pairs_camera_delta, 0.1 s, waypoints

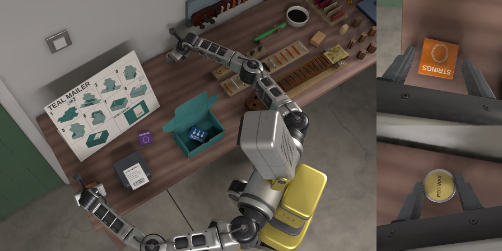R -78 -326 1941, -42 13 90, 56 -74 37, 48. L -389 258 1665, -21 -2 98, 92 -36 18, 72. Base. Camera 1638, 1 -44 -90

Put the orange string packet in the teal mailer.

R: position x=+0 y=+0 z=+0 rotation rx=+0.1 ry=+0.0 rz=-0.3 grip=-4 | L: position x=+1 y=+4 z=+9 | base forward=+0 left=+0 turn_left=+0.0
